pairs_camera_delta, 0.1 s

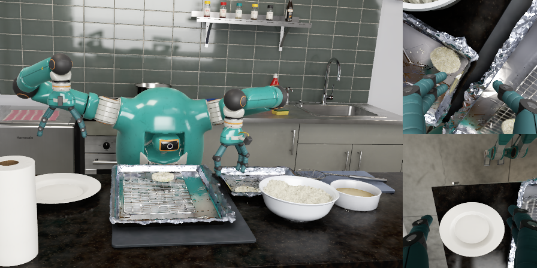R -478 -5 1551, -5 97 24, 98 1 18, 126, tips 0 -75 146, 12 74 147, -12 74 147. L 94 117 1491, -6 97 24, -79 10 -60, 78, tips 0 48 146, 12 -48 147, -12 -47 147. Camera 565, 5 -97 -24

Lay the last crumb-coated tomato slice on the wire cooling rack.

R: position x=+0 y=+0 z=+0 | L: position x=+32 y=+2 z=+11 rotation rx=+0.0 ry=+0.5 rz=+0.1 grip=+1 thumb thumb_x=+0 thumb_y=+0 thumb_z=+0 index index_x=+0 index_y=+0 index_z=+0 middle middle_x=+0 middle_y=+0 middle_z=+0
